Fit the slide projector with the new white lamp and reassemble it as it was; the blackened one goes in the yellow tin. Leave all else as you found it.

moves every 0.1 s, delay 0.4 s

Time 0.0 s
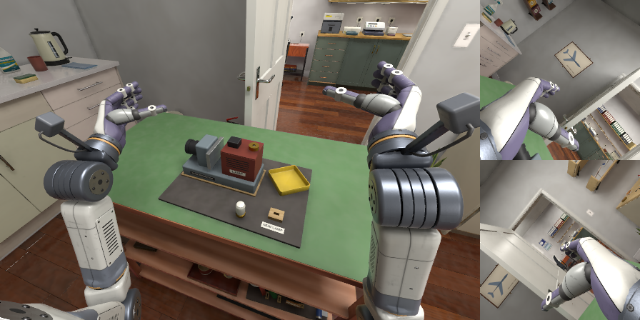C539 R553528342458483589590480539096t515488623i521606624m504606625r487607622l472604602e571620271 L446544362569483570573517433096t515512623i521394624m504394625r487393622l472396602e432634279

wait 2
Li501500500r500511501l500502501
Li502500500m501500500r500542494l502524507
Lm502500500r502564467l506554496
Li502500500r503552448l507561468
Lr502525456l504538454
Ll502512463
Lr500500495l500500483
Lr500499495
R500499500 L500499500
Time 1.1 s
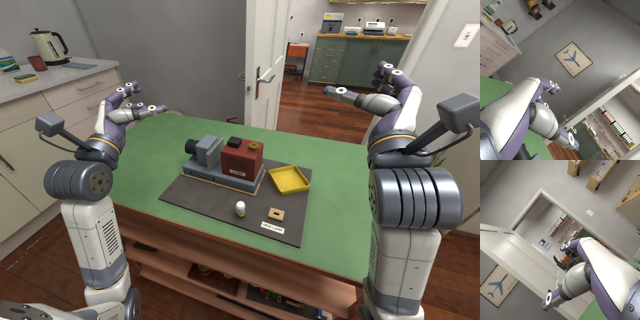C539 R553528342458483589590480538096t515488623i521606624m504606625r487607622l472604602e571620271 L446544362569483570573517433096t515512623i523395624m506394625r489457592l477449598e432634279

R500496500e500496500 L500496500e500496500
R500491500e500491500 L500491500e500491499
R500487500e500487499 L500487500e500486499
R500483500e500483499 L500483500e500483499
R500479500e500479500 L500479500e500479500
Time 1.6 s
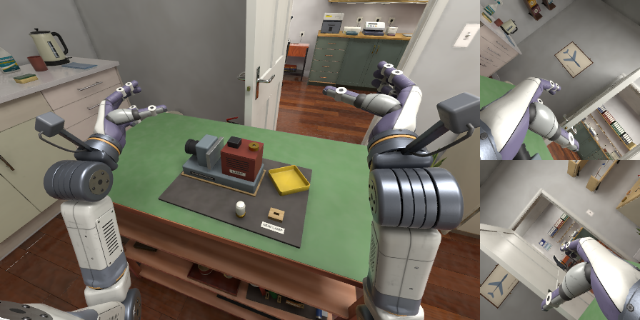C539 R553528342458483589590480538096t515488623i521606624m504606625r487607622l472604602e571620271 L446544362569483570573517433096t515512623i524395624m506394625r490460567l478461560e432634279

R500475500e500476502 L500475500e500476502
R500473500e499474504 L500472500e499475506
R500474500e499475504 L500473500e499476505
R500477500e500477501 L500477500e500477502
R500478500e500478500 L500479500e500479499
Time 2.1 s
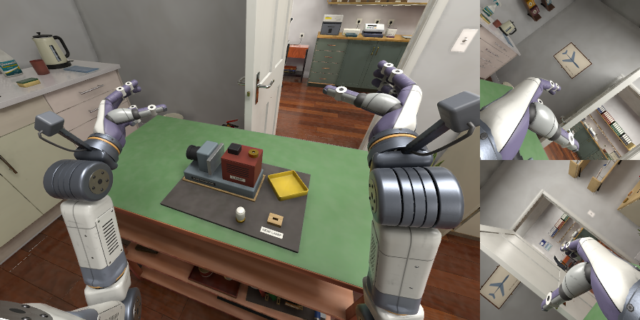C539 R553528342458483589590480538096t515488623i521606624m504606625r487607622l472604602e571620271 L446544362569483570573517433096t515512623i524395624m506394625r490460566l478461560e432634280

R500478500e500479500 L500479499e500479499
R500478500e500478501 L500477500e500478501
R500479500e500479499 L500478500e500478500
R500478500e500478500 L500478500e500478500
R500478500e500478499 L500479500e500479499
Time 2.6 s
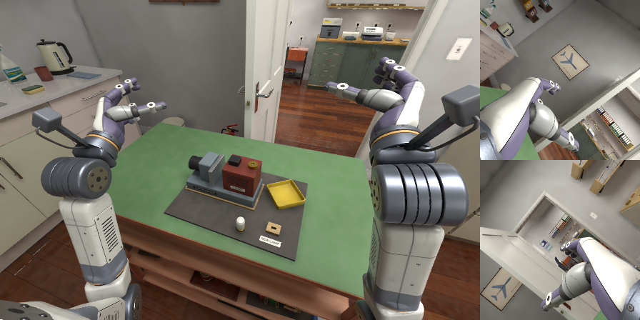C539 R553526342458483589590480538096t515488623i521606624m504606625r487607622l472604602e571619272 L446542362569483570573517433096t515512623i524395624m506394625r490460566l478461560e431633281

R500479500e500479499 L500479500e501479498
R500478500e500478499 L500478500e500478499
R500477500e500477501 L500477500e500477501
R500477500e500477500 L500477500e500478501
R500479500e500479499 L500479500e500479499
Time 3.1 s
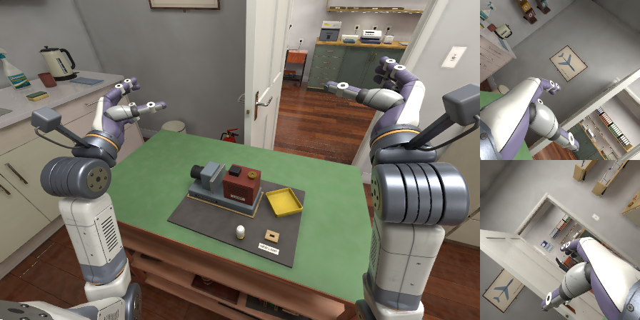C539 R553526342458483589590480538096t515488623i521606624m504606625r487607622l472604602e571619272 L446542362569483570573517433096t515512623i524395624m506394625r490460566l478461560e431633282

R500479500e500479500 L500479500e500479500
R500479499e500479500 L500479500e500479500
R500478500e500478500 L500478500e500478501
R500480500e500479499 L500480500e500479498
R500479500e500479499 L500479500e500479499
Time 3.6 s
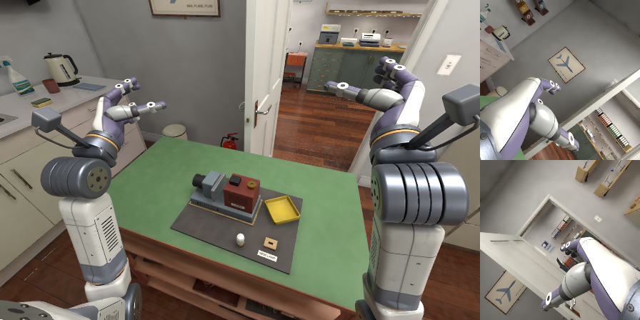C539 R553526342458483589590480539096t515488623i521606624m504606625r487607622l472604602e571619272 L446542362569483570573517433096t515512623i524395624m506394625r490460566l478461560e431633281

R500479500e500479499 L500479500e500479499
R500478500e500478500 L500478500e500478501
R500479500e500479500 L500479500e500479499
R500478500e500478500 L500478500e500478501
R500478500e500478500 L500478500e500478500
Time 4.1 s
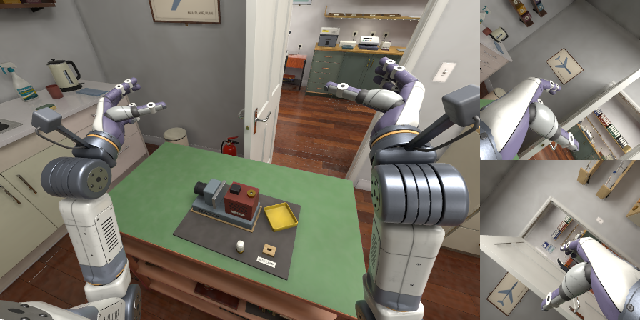C539 R553527342458483589590480539096t515488623i521606624m504606625r487607622l472604602e571619272 L446542362569483570573517433096t515512623i524395624m506394625r490460566l478461560e431633281

R500478500e500478500 L500478500e500478500
R500480500e500479499 L500480500e500479499
R500482500e500481497 L500482500e501480497
R500485500e501483494 L500485500e502482492
R500490500e501489495 L500490500e501487494
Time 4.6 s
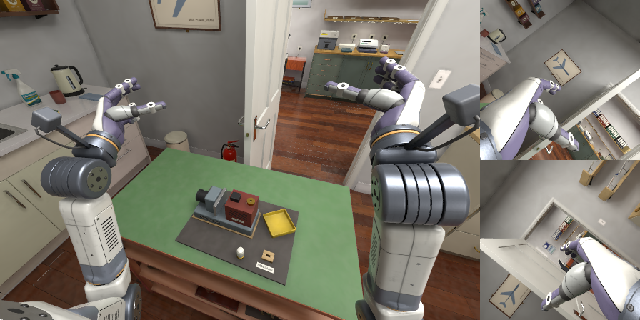C539 R553526342458483589590480538096t515488623i521606624m504606625r487607622l472604602e571619272 L446542362569483570573517433096t515512623i524395624m506394625r490460566l478461560e431633281

R500494500e500494498 L500494500e500493497
R500498500 Le500498501
hold
hold
hold
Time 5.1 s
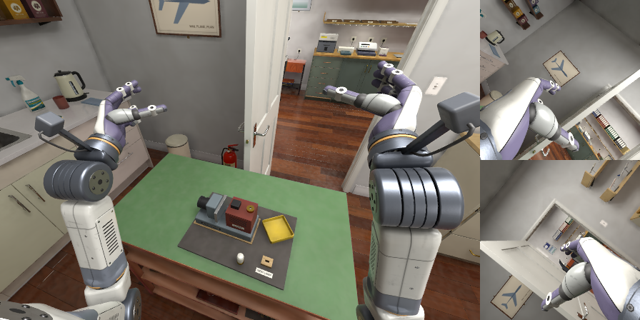C539 R553528342458483589590480539096t515488623i521606624m504606625r487607622l472604602e571621270 L446544362569483570573517433096t515512623i524395624m506394625r490460566l478461560e432634279

hold
hold
B500496493
L500500500 B500488482
B500478469
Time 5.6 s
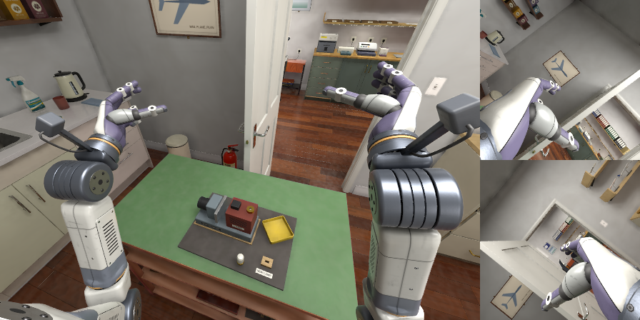C539 R553528342458483589590480539096t515488623i521606624m504606625r487607622l472604602e571621270 L446544362569483570573517433096t515512623i524395624m506394625r490460566l478461560e432634279

B500470457
B500462446
B502456437
B506452431
B509449427
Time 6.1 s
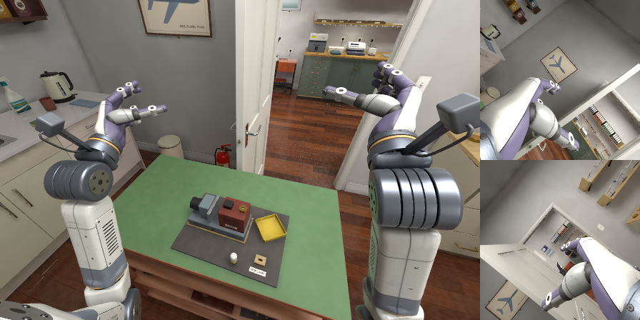C540 R553528342458483589590480538096t515488623i521606624m504606625r487607622l472604602e573620270 L447545362569483570573516433096t515512623i524395624m506394625r490460566l478461560e434634278

B511447424
B513448425
B516452428
B518456432
B518462439
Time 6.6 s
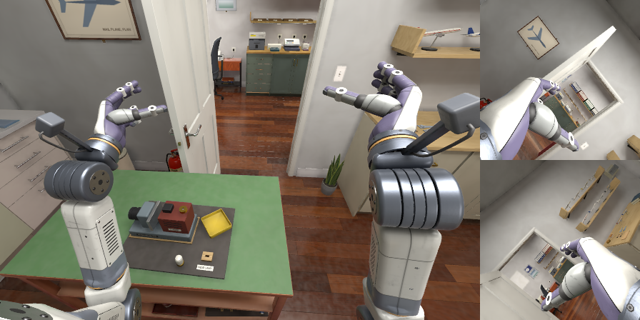C539 R553528342458483589590480539096t515488623i521606624m504606625r487607622l472604602e572620270 L446544362569483570573516433096t515512623i524395624m506394625r490460566l478461560e432634279

B517468447
B514475458
B511483470
B507491483
hold
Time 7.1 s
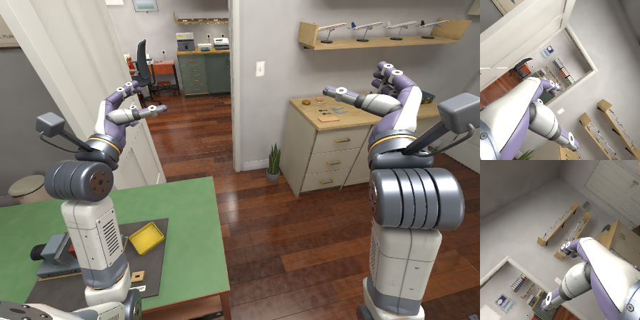C539 R553528342458483589590480539096t515488623i521606624m504606625r487607622l472604602e570620271 L446544362569483571573517433096t515512623i524395624m506394625r490460566l478461560e431634279

hold
hold
hold
hold
hold
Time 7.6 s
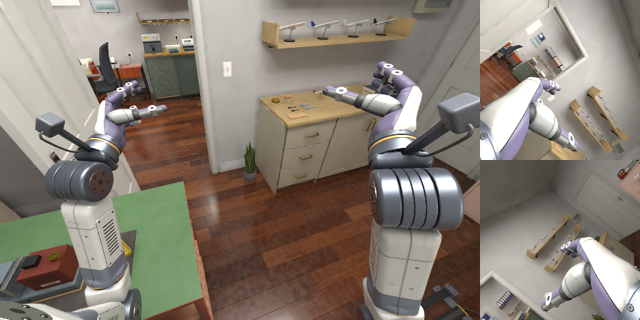C539 R553528342458483589590480539096t515488623i521606624m504606625r487607622l472604602e570620270 L446544362569483571573517433096t515512623i524395624m506394625r490460566l478461560e431634279

hold
hold
hold
hold
L494507498500502504500t500497501i500504501m500503500
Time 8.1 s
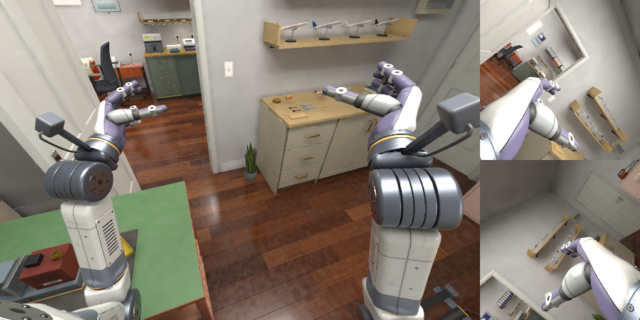C539 R553528342458483589590480538096t515488623i521606624m504606625r487607622l472604602e570620271 L446544362569483570573517433096t515512623i524395624m506394625r490460566l478461560e431634279

L487515495500505508500t500488501i500515501m500512500
L478522492500507512500
L472527490500509514500t500487500i500511500m500512500
L470529489500510516500t500489500i500511500m500512500
L471529489500510516500t500487500i500512500m500512500
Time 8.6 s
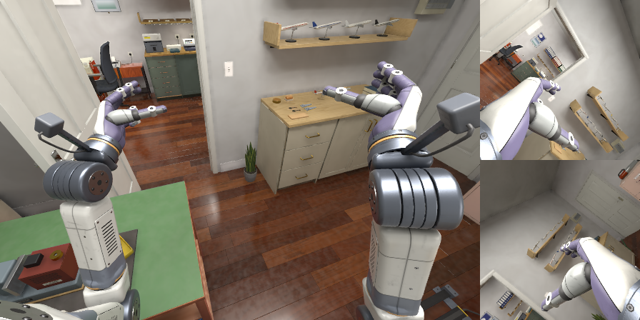C539 R553528342458483589590480538096t515488623i521606624m504606625r487607622l472604602e571620270 L445545361570484570572518432096t515512623i524396625m506394625r490460566l478461560e429634277

L472529489500510516500t500486500i500511500m500512500e448463449
L473529490500510516500t500488500i500510500m500512500e465469461
L472529491500510516500t500492500i500505500m500505500e484483476
L472529490500510516500t500498500i500504500m500505500
L473529489501510516500t500498500
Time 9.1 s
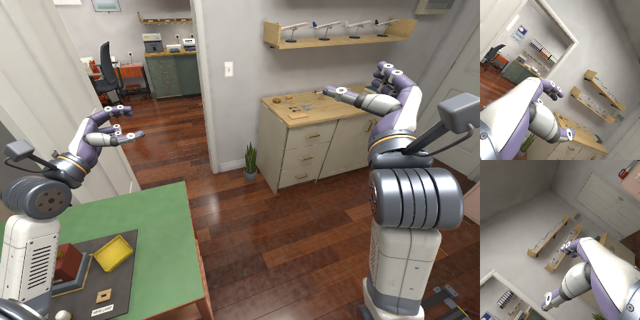C539 R553528342458483589590480539096t515488623i521606624m504606625r487607622l472604602e571620271 L433559356581504558554534423061t515492624i524417626m506414625r490460566l478461560e400625252

L474529489501510517500t501491499i499507499m500506499r500500499l501499499
L473529489500511517500t500498500i500500499m500502500
L473529490500511517500i500499500
L473529490500510517500
L474529490500510517500
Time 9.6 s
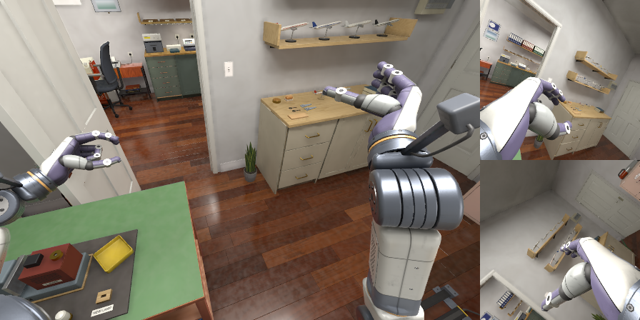C539 R553528342458483589590480539096t515488623i521606624m504606625r487607622l472604602e571621270 L419575350586528544529545416040t515481624i524427626m506425625r490460566l478461560e391618240

L474530490500510517500
L473530490500510517500
L473529490500510517500
L474530489500510516500
L474530489500510516500e487486502
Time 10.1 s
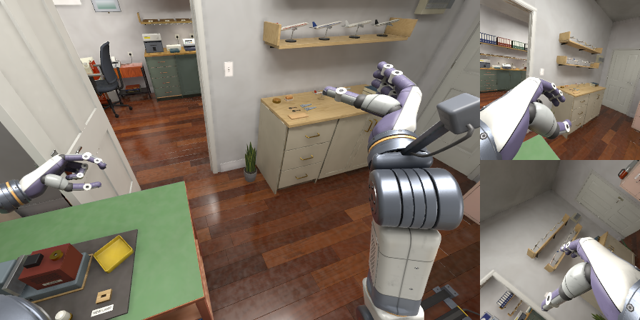C539 R553528342458483589590480539096t515488623i521606624m504606625r487607622l472604602e571621270 L405591344580552529499550413036t515479624i524427625m506428625r490460566l479460559e388615241

L474530490500510517500r500500501
L475529490500510517500
L475530490500510517500
L474531489499510517500
L475530489499509517500
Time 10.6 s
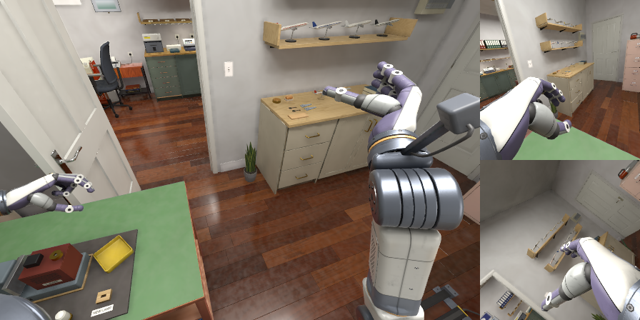C539 R553528342458483589590480539096t515488623i521606624m504606625r487607622l472604602e571620270 L391607338566573516470546416036t515479624i524427625m506428625r490460566l479460559e383610243

L475530489500509517500
L475530489500510517500
L474531489500510517500
L475531489500510517500
L475531489500510516500e495491499
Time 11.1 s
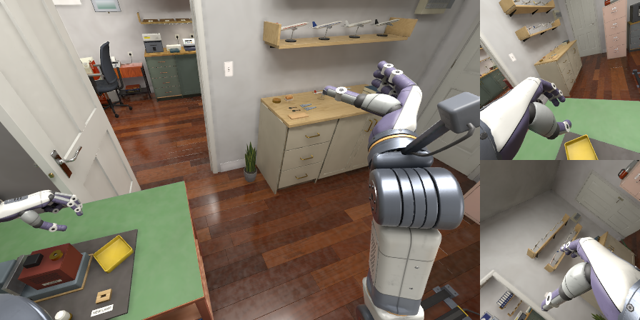C539 R553528342458483589590480539096t515488623i521606624m504606625r487607622l472604602e571620271 L377623332544590506444532424036t515479624i524427625m506428625r490460566l479460559e378604244

L476530489500510516500e495491498
L479526490500508514500
L483521492500507512500
L490512496500504507500
hold
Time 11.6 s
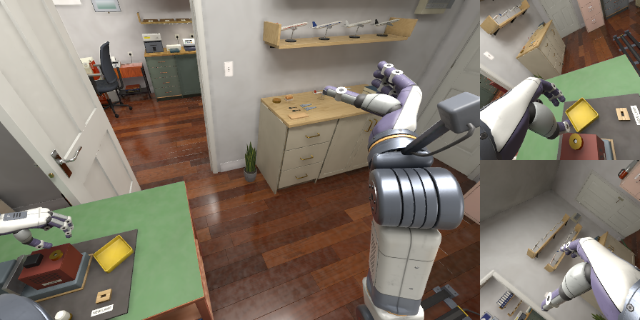C539 R553528342458483589590480539096t515488623i521606624m504606625r487607622l472604602e571620271 L362640326516599501424513436036t515479624i524427625m506428625r490460566l479460559e376600245

hold
hold
hold
L501508500
L502515500
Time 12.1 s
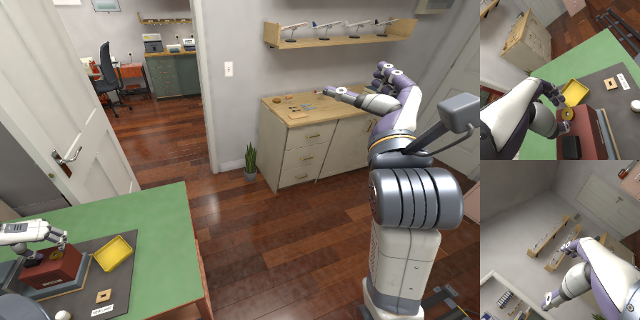C539 R553528342458483589590480539096t515488623i521606624m504606625r487607622l472604602e571620271 L355649323500600500417500444036t515479624i524427625m506428625r490460566l479460559e375598244

L502518500
L501514500
L500508500
L500503500
hold
hold
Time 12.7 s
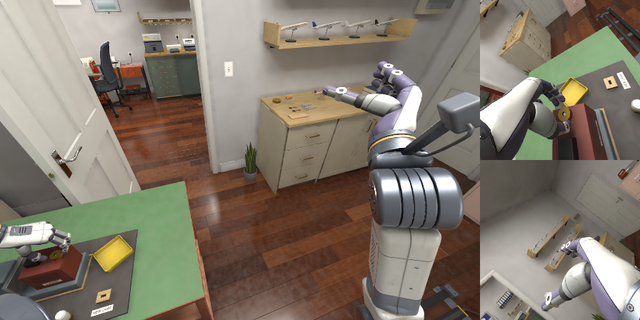C539 R553528342458483589590480538096t515488623i521606624m504606625r487607622l472604602e571620271 L355653323500600500417500444036t515479624i524427625m506428625r490460566l479460559e376600245

Lt500495500i500505500m500505500
hold
Lt500495500i500505500m500505500
Lt500501500i500505500m501505500
Lt500501500i500505500m501505500
Li500506500m500505500
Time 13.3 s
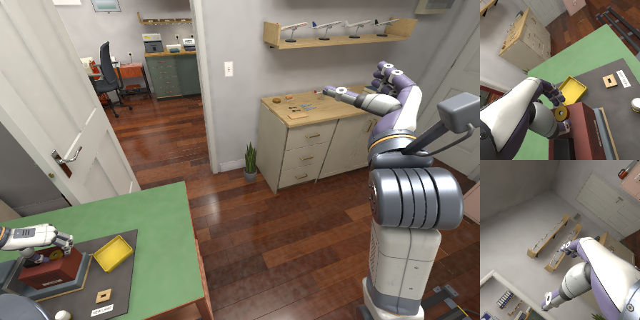C539 R553528342458483589590480539096t515488623i521606624m504606625r487607622l472604602e571620271 L355655323500600500417500444035t515478624i524428626m506428625r490460566l479460559e376601245

Li500506500m500501500
Li500506500
Li500506500
Lt500493499i499503499m500504499r500500499
Lt501483496i498507497m499509497r500500497l500500498
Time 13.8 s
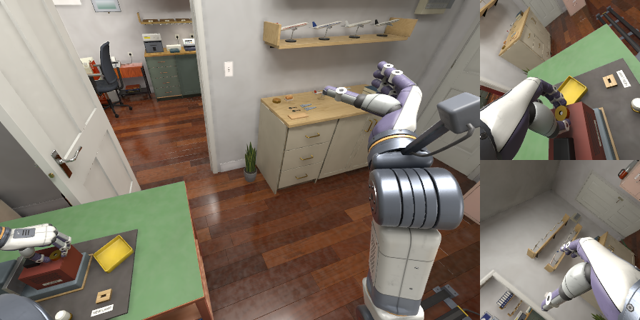C539 R553528342458483589590480539096t515488623i521606624m504606625r487607622l472604602e571620271 L355655323500600500417500444026t515477625i524437626m507436626r490460566l479460559e376601245

Lt502475493i498511495m499512495
L499500500500496500500t502475492i498512495m499512494r500500497l501500497
L500500501500477500500i498513495m500513494r500500497
L500500501500456500500r500500497l501499498
L500500501500444500500t502474492m499514495r500500497l500500498
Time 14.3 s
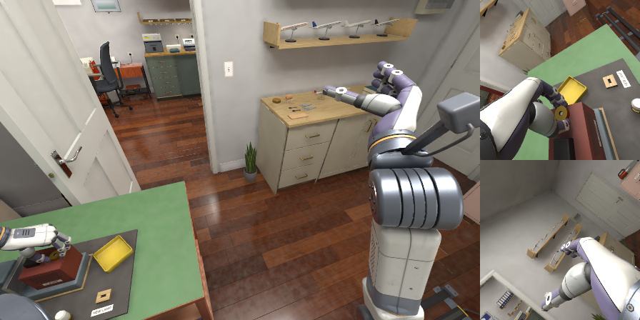C539 R553528342458483589590480539096t515488623i521606624m504606625r487607622l472604602e571620271 L355655323500600500417500444022t515475624i524441626m506437626r490460565l479460559e376601245

L500500500500442500500r500500497l500500498
L500500500501442500500t503471490i497514495m499516493l500500498
L499500500501443500500t504467487i496516493m500519491r500499497l500499498e529523481
L499500500500443500500t504468487l500499498
L500500499500444500500e536536511
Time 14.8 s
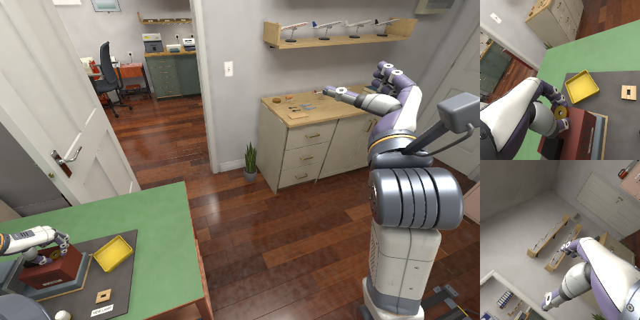C539 R553528342458483589590480539096t515488623i521606624m504606625r487607622l472604602e571620271 L355656324500600499455499410019t515474624i525442625m507437625r490460561l479460555e382606234

L500500499500461501500r500499499l500499499
hold
hold
L500500498499500500500m497520490r499499499
hold
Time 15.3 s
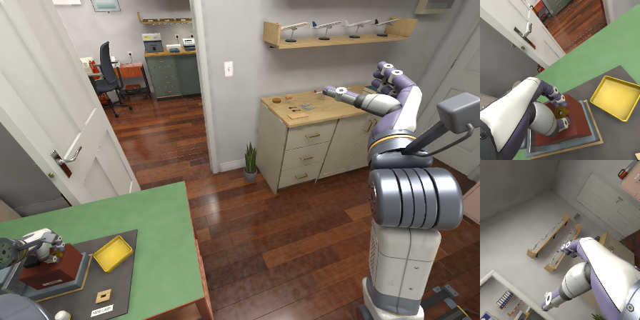C539 R553528342458483589590480538096t515488623i521606624m504606625r487607622l472604602e571620270 L355655324501600501551500414019t515472624i524441625m508436626r490460557l478459552e397619227

L500500498499491500500t504472490i497515494m498518492r500498499
L500500498499473499500t503475492i497514495m500516493
L500500498499457499500t502477492
L500500498499450500500t501479493i497513495
L501500498498449500500t500480494m500515494
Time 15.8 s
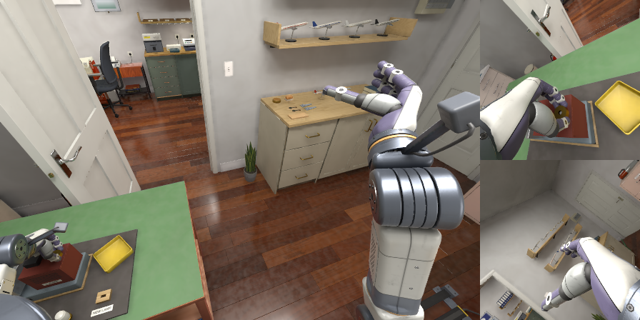C539 R553528342458483589590480539096t515488623i521606624m504606625r487607622l472604602e571620270 L355655324500600501564501423018t515472624i524441625m505436626r490458556l478458551e400622229

L501500498498449499500t500481494e518511552
L501500497499449499500t499481494i498513495m500514494
L502500497499450499500m499514494
L502500497499449499500t499481494i498512496e518497561
L502499498498449499500i497511496e529491572
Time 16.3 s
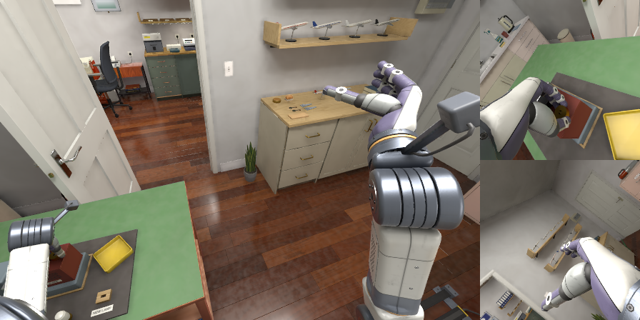C539 R553528342458483589590480538096t515488623i521606624m504606625r487607622l472604602e571620270 L354655324500600501598501481019t517472624i524440626m506436626r490457556l478458551e411632245

L503499498498448499500e536482582
L504499498499448499500m500512495e532470583
L505500499499459499500e519468565
L505500500499478499500e508479535
hold
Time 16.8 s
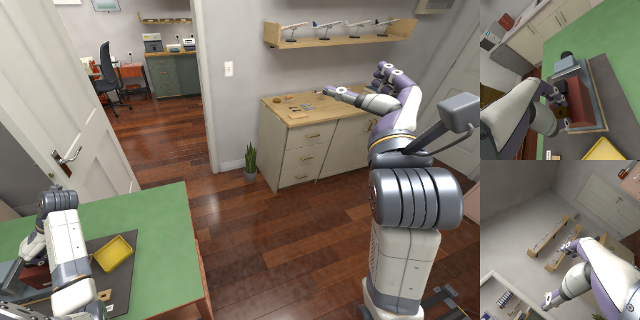C539 R553528342458483589590480538096t515488623i521606624m504606625r487607622l472604602e571620270 L354655324499600502577499564019t516474624i525442625m506437626r490457556l478458551e421632275

hold
hold
L504499501t498484496i498508497m499510496
Lt499494499i499503499m500504499e504498505
L504498501t500501500i500499500m500499500
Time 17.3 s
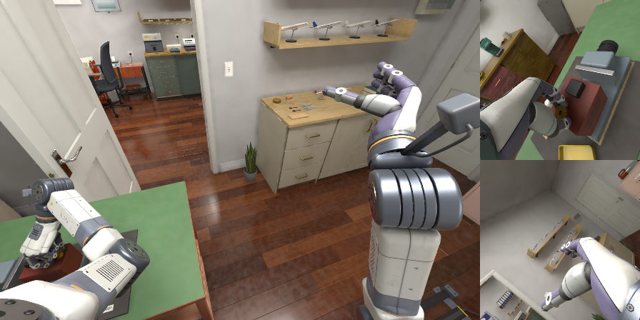C539 R553528342458483589590480538096t515488623i521606624m504606625r487607622l472604602e571621270 L354655323499600501530500595020t516474624i524441625m507437626r490457556l478458551e430622301

L504498501500504498500t500503500i500497500m500497500
L503498501500523499500t500505500i500496500m500495500
L502498501500544499500t499507499i500489499m500492499r500501502l500500502
L502499501500556500500t499503500i499489499m500494499r500502506l501502505
L501499501500559500500t499499500r500501504l500501503
